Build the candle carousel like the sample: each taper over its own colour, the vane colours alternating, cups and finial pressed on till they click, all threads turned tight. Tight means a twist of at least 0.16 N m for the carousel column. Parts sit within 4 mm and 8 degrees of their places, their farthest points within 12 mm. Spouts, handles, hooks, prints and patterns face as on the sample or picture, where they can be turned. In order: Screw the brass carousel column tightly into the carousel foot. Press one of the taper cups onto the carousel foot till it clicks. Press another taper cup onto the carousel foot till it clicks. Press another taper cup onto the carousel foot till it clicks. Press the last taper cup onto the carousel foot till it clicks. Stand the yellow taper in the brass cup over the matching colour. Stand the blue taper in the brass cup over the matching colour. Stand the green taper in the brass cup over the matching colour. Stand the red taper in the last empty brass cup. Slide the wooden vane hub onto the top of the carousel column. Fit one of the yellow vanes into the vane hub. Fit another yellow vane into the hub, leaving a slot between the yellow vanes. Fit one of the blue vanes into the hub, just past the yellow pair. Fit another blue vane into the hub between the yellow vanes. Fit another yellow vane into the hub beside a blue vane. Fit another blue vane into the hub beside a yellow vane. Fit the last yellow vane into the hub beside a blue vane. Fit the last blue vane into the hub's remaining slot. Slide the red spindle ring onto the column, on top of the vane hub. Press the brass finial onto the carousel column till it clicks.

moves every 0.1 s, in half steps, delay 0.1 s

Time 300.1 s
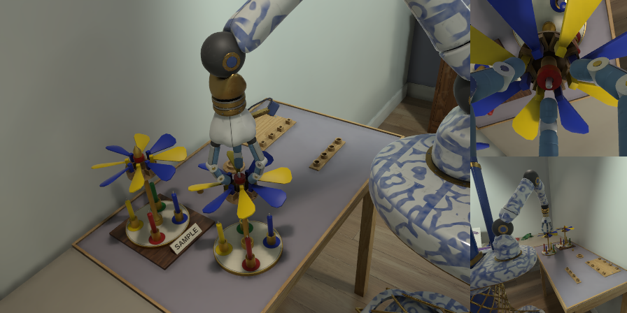C536 R487634421500600500499500400045t500467648i527516647m477513647e555534447

Rt500506499i501501501
R502494501i501500501
R502476501t500504499i500499500
R499462512t500501500i494496499m503498500
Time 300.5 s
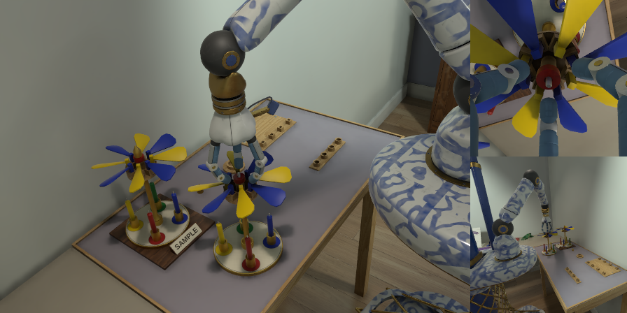C536 R488633421500600500499500400042t500472647i528517649m477513647e555533447

R497460534t500504499i492495497m505497499
R493470565t500503500i495497499m502499500
R492484595t500503499i496497498m503498499e514506541
R492502613t500506498i492495497m507496497
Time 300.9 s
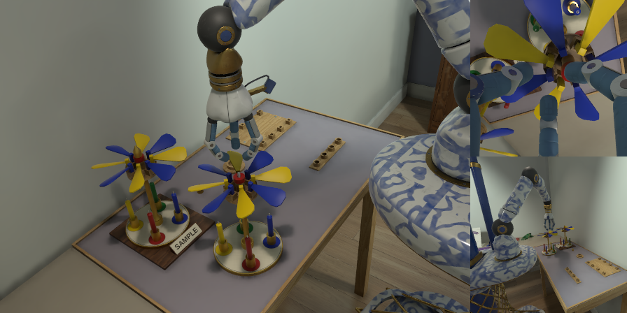C536 R487626432500600500499500400032t500476646i521513647m480512646e559531449

R492520620500498500500t500501500i499499500m499500500
R490536616t500499501m498501501
R487548609501498498500
R482562603500498500500
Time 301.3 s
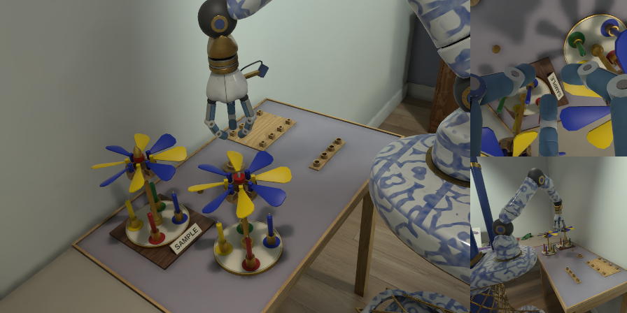C536 R484631457500600499500499400028t500477646i519511646m481511646e560536460

R473574595502496501500
R465584578
R454594561502498501500
R444598540
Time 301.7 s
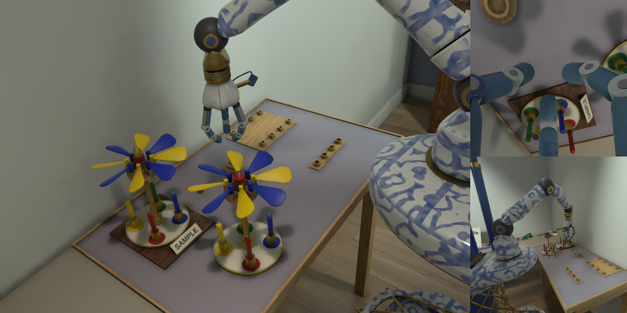C536 R478648476501600499502499400030t500477647i520511646m480511647e553549470

R435600519502498501500
R430596497
R428586481
R438566473
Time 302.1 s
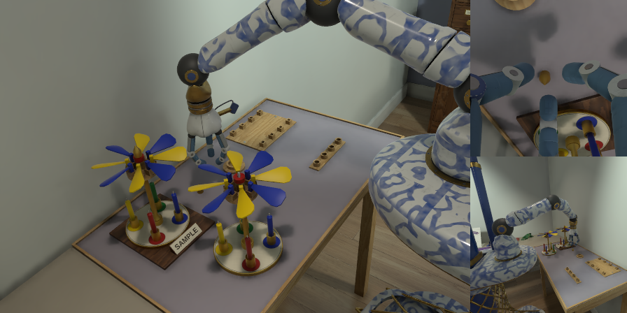C536 R465669480502600499503499400030t500477647i520511646m480511647e539570472

R455544474
R473524482
R489510491
hold
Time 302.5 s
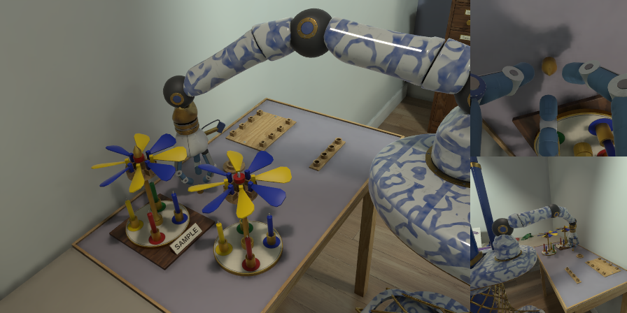C536 R457677476501600500503500400030t500477647i520511646m480511647e531583466

hold
hold
hold
R498520499
R497542498
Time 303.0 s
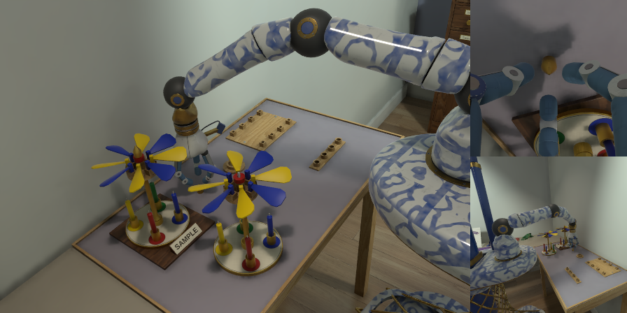C536 R457677475501600500503500400030t500477647i520511646m480511647e531583466

R498546499
R500534500
R500518500
R500506500
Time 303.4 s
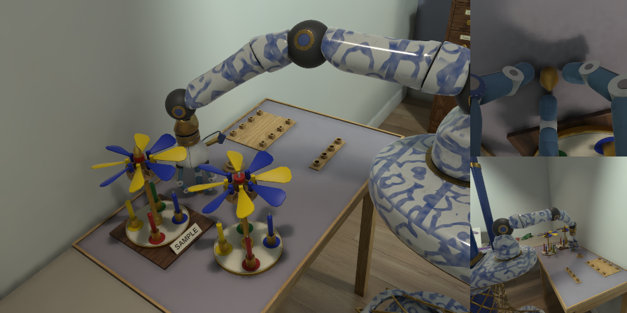C536 R456686475501600500503500400030t500477647i520511646m480511647e529589465

hold
Rt500503500i498499500m503499500
Rt500509500i493496500m508496500
Rt500503499i498499499m502499499
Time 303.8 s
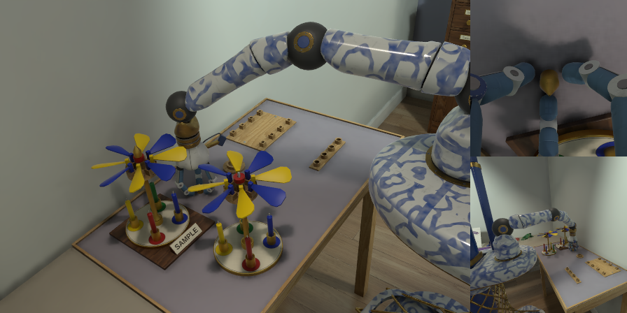C536 R456687475500600500503500400028t500478647i519511647m481511647e529590465

Rt500506498i492496497m508495497
Rt500504500i497498500m503498500
Rt500503501
Rt500499500i501500500m499500500
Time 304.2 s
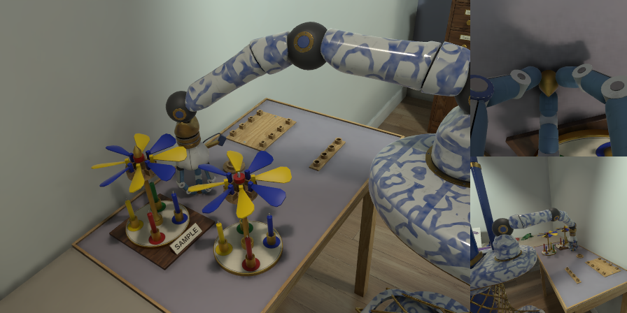C536 R456687475500600500503500400016t500484646i514508646m487508646e529590465

Rt500504497i493496496m507496496
Rt500509495i487493492m513493492
Rt500511494i486492491m514492491
Ri487493492m513493492
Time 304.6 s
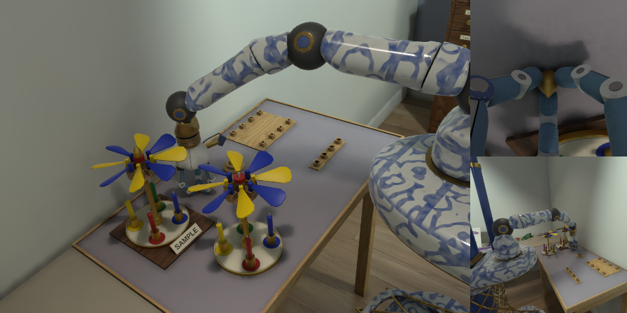C536 R456687475501600500503500400013t500485645i513507645m488507645e529590465

Ri488493493
hold
hold
R505482503
R516460506
